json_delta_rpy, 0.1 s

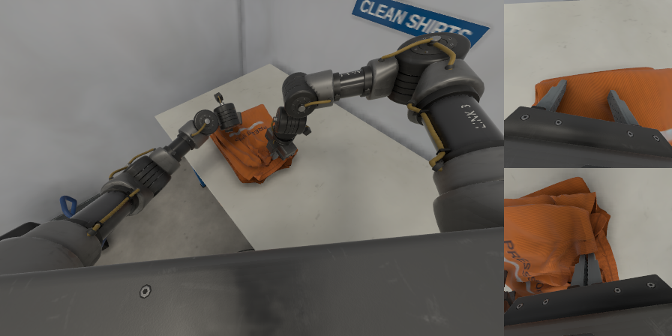R 512 -127 94, 16 8 -98, -87 -45 -18, 3. L 718 50 82, 67 7 -74, 10 -100 0, 77. Base. Head -5 58. Camera 118 -6 645, 53 -5 -85, -9 -100 0

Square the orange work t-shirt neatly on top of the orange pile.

{"right": {"position": {"x": 0.3, "y": 0.0, "z": 0.0}, "grip": 0.12}}
